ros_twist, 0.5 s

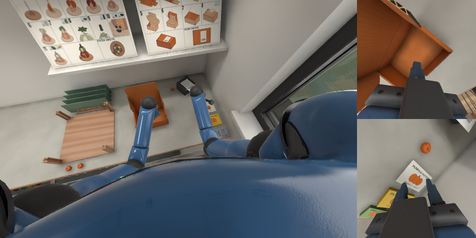R 539 -302 89, 18 -38 -91, 79 -49 37, 50. L 512 56 115, 26 2 -97, -86 -46 -24, 0. Base. Camera 91 -15 830, 44 -10 -89, -23 -97 0

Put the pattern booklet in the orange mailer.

right_twist: {linear: {x: 0.007, y: -0.215, z: -0.075}, angular: {x: -0.64, y: 0.78, z: 0.70}}
right_gripper: {position: 0.050}
left_twist: {linear: {x: -0.004, y: -0.117, z: 0.001}, angular: {x: 0.14, y: 0.16, z: -0.71}}
left_gripper: {position: 0.000}
cmd_vel: {linear: {x: 0.000, y: 0.000}, angular: {z: 0.000}}
